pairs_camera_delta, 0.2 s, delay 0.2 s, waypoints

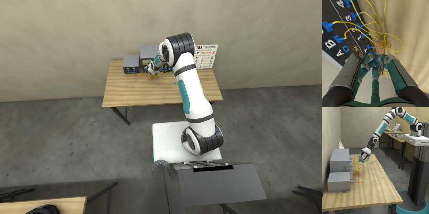R -81 -349 1028, -20 -13 97, -92 38 -14, 31, tips 0 -15 147, 9 -1 146, 17 22 141, -16 22 141, -8 -1 147. Base. Camera 950, 0 -41 -91

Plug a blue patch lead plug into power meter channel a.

position x=+9 y=-27 z=+2 rotation rx=+13.4 ry=+4.0 rz=-23.2 grip=-1 thumb thumb_x=+0 thumb_y=+1 thumb_z=-1 index index_x=-13 index_y=+0 index_z=-7 middle middle_x=+0 middle_y=+0 middle_z=+0 ring ring_x=+0 ring_y=+0 ring_z=+0 little little_x=+12 little_y=+1 little_z=-7 | base forward=+1 left=-1 turn_left=+0.0
